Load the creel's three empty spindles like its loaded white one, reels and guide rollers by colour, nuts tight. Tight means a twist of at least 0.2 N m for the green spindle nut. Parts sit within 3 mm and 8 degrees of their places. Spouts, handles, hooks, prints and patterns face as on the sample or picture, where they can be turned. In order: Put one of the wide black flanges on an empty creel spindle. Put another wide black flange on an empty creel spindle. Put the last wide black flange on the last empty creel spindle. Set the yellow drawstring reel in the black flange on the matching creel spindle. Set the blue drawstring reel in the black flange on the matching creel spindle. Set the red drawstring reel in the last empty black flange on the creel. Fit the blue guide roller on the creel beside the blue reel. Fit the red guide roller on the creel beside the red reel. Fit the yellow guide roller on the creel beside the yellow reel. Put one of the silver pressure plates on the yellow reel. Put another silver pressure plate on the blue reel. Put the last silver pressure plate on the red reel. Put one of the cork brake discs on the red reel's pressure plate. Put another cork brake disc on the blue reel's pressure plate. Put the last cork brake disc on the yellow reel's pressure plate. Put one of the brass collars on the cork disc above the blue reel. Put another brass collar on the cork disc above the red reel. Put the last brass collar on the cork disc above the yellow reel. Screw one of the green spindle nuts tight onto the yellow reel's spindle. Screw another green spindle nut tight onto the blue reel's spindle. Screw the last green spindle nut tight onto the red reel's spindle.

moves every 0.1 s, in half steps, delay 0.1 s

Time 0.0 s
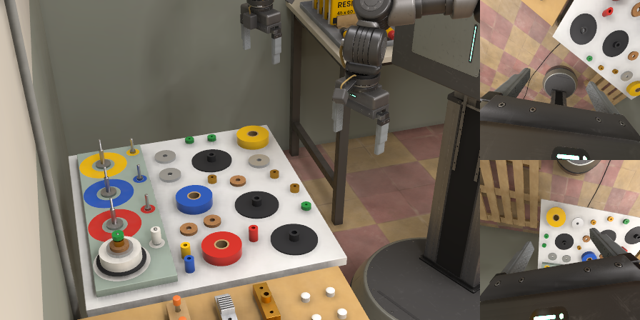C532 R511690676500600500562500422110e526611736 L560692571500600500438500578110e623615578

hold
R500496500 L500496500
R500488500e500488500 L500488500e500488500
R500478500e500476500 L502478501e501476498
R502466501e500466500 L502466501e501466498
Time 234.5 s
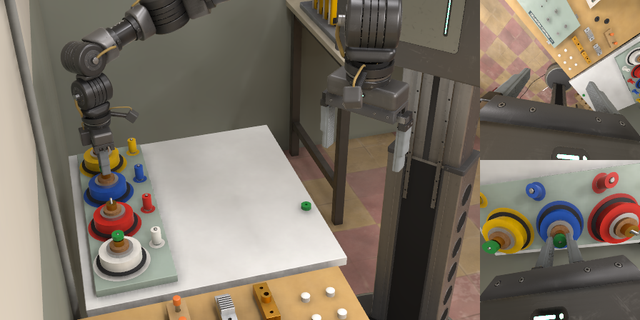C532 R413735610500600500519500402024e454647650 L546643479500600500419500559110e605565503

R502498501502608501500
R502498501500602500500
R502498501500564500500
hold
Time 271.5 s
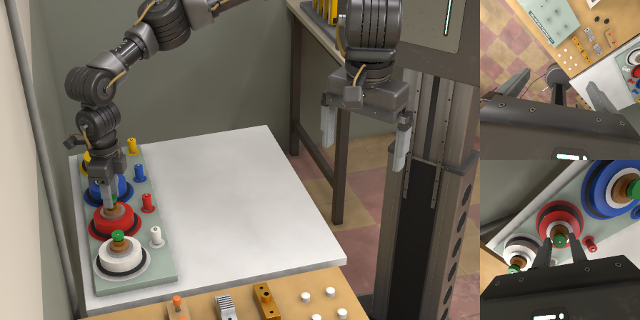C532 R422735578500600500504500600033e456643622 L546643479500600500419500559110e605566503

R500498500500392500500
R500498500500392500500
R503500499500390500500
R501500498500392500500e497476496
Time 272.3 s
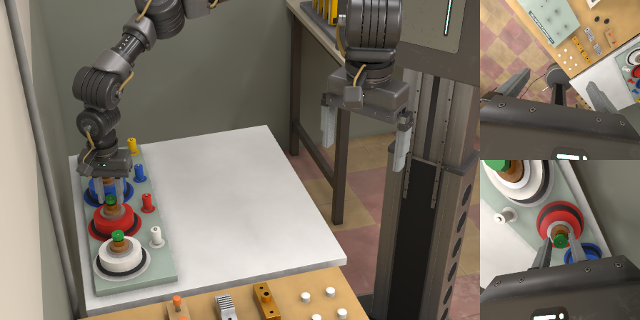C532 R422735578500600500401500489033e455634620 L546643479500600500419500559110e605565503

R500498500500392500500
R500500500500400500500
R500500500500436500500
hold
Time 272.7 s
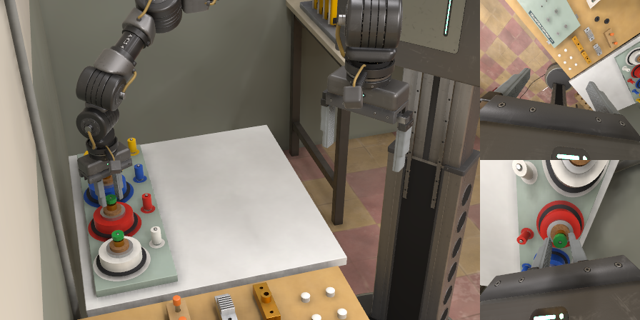C532 R422735577500600500435500424033e455631618 L546643479500600500419500559110e605565503

hold
hold
R500500500500504500479
R500500500500512500500
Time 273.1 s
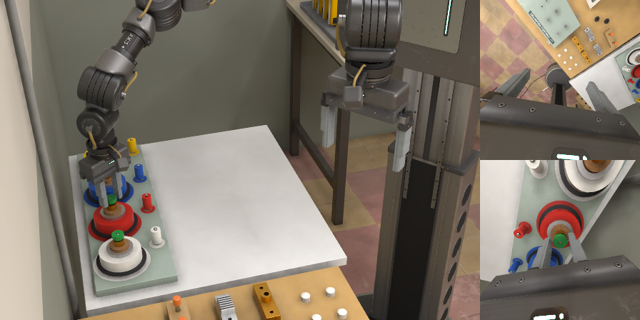C532 R422735578500600500438500422033e455631618 L546643479500600500419500559110e605565503

R503500499500548500500
R502498501500586500500
R502498501500604500500
R502498501500608500500
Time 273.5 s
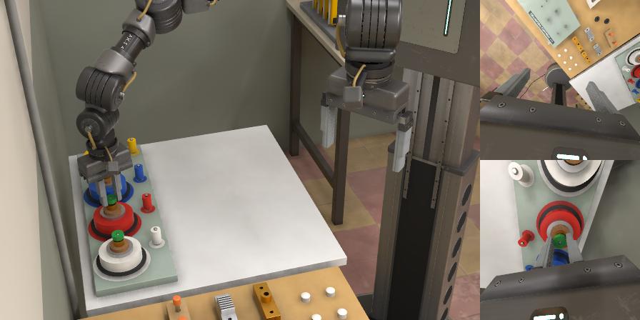C532 R422735577500600500415500448024e455633619 L546643479500600500419500559110e605566503

R502498501500608500500
R502498501500608500500
R502498501500608500500
R502498501500608500500
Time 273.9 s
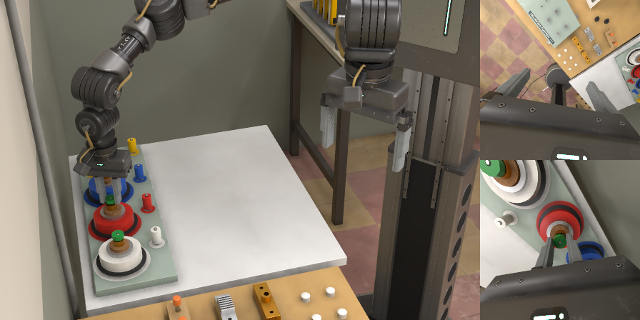C532 R422735577500600500406500535024e455638621 L546643479500600500419500559110e605565503

R502498501500608500500
R502498501502608501500
R502498501502608501500
R503498499500608500500
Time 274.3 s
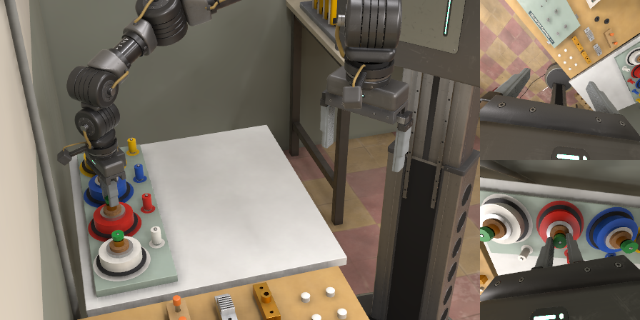C532 R422735578500600500461500592024e456641621 L546643479500600500419500559110e605565503

R503498499500608500500
R503498499500606500500
R503498499500608500500
R503498499500608500500
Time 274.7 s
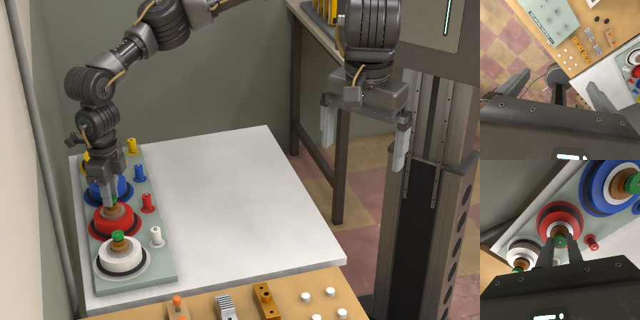C532 R422735578500600500540500592024e457645622 L546643480500600500419500559110e605565503

R503498499500608500500
R503498499500608500500
R503498499500608500500
R503498499500608500500
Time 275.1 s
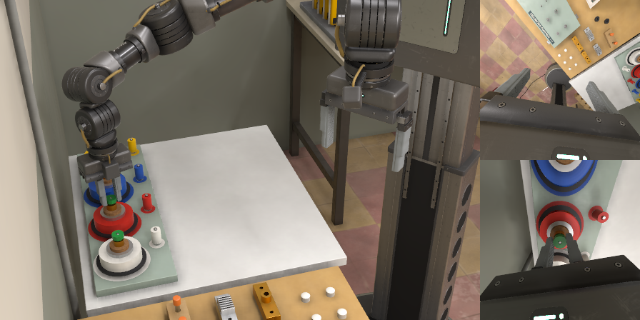C532 R422735578500600500594500534024e458648622 L546643479500600500419500559110e605565503

R503498499500608500500
R503498499500608500500
R503498499500608500500
R503498499500606500500
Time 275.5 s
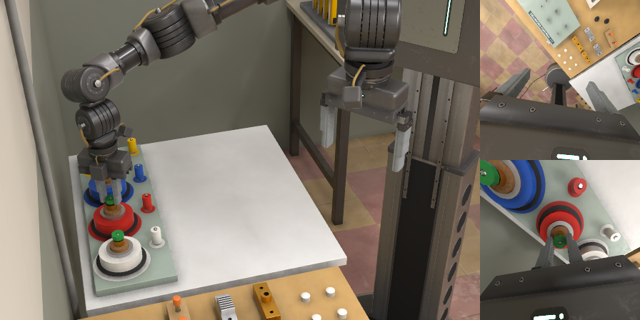C532 R422735578500600500594500465024e458650622 L546643479500600500419500559110e605565503

R503498499500608500500
R503498499500608500500
R501498498500608500500
R501498498500600500500
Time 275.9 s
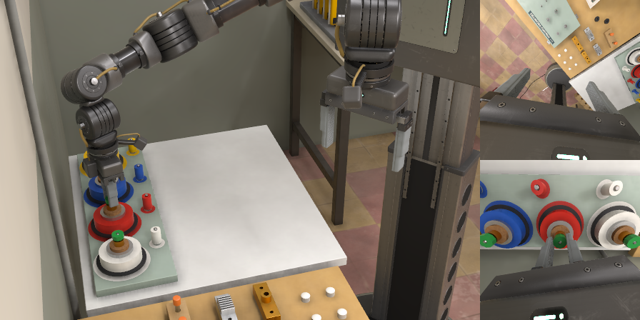C532 R422735578500600500530500405024e460652622 L546643480500600500419500559110e605565503

R503498499500564500500
hold
hold
hold
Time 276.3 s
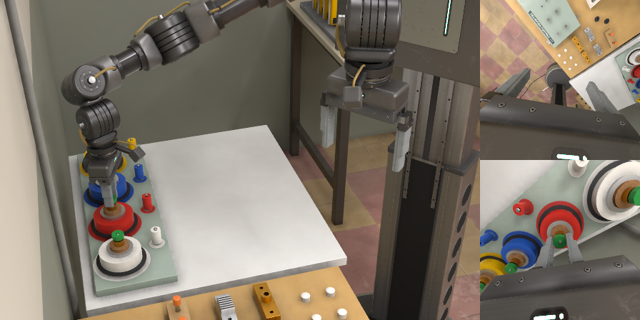C532 R422735578500600500492500400024e460653622 L546643479500600500419500559110e605565503

R502498501500496500510
R502498501500488500509
R500498500500452500500
R500498500500412500500
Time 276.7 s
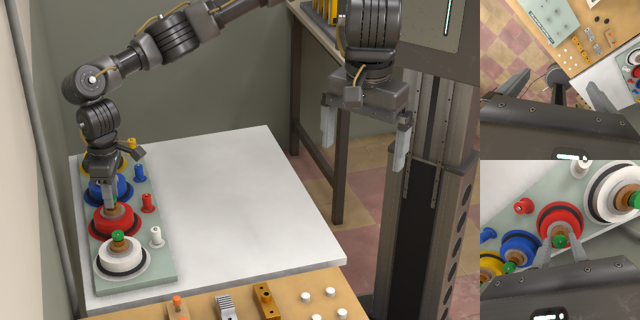C532 R422735578500600500508500400033e460653622 L546643479500600500419500559110e605565503

R500498500500396500500
R500500500500394500500
R500500500500392500500e493482501
R500498500500390500500
